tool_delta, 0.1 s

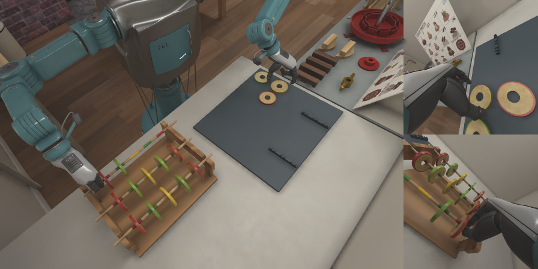R -336 637 276, 0 100 0, 71 0 -70, 0, tips 16 36 125, 17 54 126, 6 45 67. L 259 695 703, 0 100 0, -99 0 15, 48, tips 15 -3 125, 16 -89 126, 7 -43 74. Base. Camera 742, -6 83 56, 100 7 0

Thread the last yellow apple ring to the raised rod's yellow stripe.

R514500500500499499501t500507498i501494498m500500500 L500500500500500500501t500500500i500500500m500500500 B500500500
